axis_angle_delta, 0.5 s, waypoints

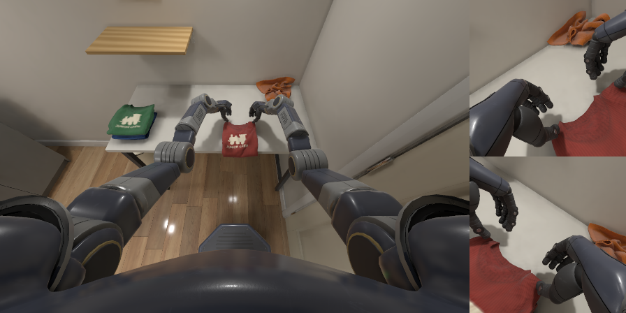R 718 -101 51, 0 28 -96, 97 24 7, 30, tips 15 24 124, 21 69 126, 4 69 125, -13 70 121, -28 71 109. L 727 36 51, 0 -29 -96, -97 24 -7, 30, tips 15 -24 124, 21 -69 126, 4 -70 126, -12 -70 122, -28 -72 109. Base. Head 0 60. Camera 103 0 695, 50 0 -87, 0 -100 0

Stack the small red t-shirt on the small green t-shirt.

right position: -2.0 -1.2 4.0; rotation: 0.10 -0.99 -0.09 6.1; gripper: 3.0; thumb: 0.0 0.0 0.0; index: 0.0 0.1 0.0; middle: 0.0 0.0 0.0; ring: 0.0 0.0 0.0; little: 0.0 0.0 0.0
left position: -2.1 1.2 4.0; rotation: -0.04 -1.00 0.02 5.8; gripper: 3.0; thumb: 0.0 -0.1 0.0; index: 0.0 0.0 0.0; middle: 0.0 0.0 0.0; ring: 0.0 0.0 0.0; little: 0.0 0.0 0.0
base: 0.0 0.0 0.0
head: -0.1 -0.1
